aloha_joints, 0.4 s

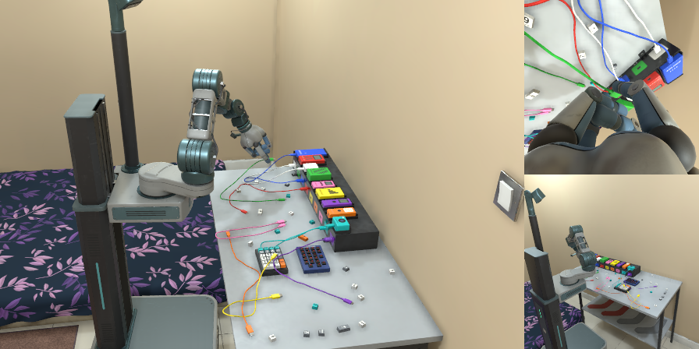R joints 28 -106 33 103 35 28 51, 467 308 146, 53 6 -85, 84 9 53, 0, tips 0 21 128, 15 0 161, 0 -19 95, -15 0 161. Torso joints 587. Base. Camera 322 -1707 1115, 6 89 -46, 100 -6 2
[0.493, -1.856, 0.581, 1.791, 0.611, 0.492, 0.885, 0.00, 0.000, 0.021, 0.128, 0.015, 0.000, 0.161, 0.000, -0.019, 0.095, -0.015, 0.000, 0.161, 0.587, 0.000, 0.000, 0.000]

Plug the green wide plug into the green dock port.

[0.378, -1.735, 0.745, 1.575, 0.628, 0.531, 0.847, 0.00, 0.000, 0.027, 0.122, -0.003, 0.000, 0.152, 0.000, -0.023, 0.098, 0.003, 0.000, 0.152, 0.588, 0.000, 0.000, 0.000]
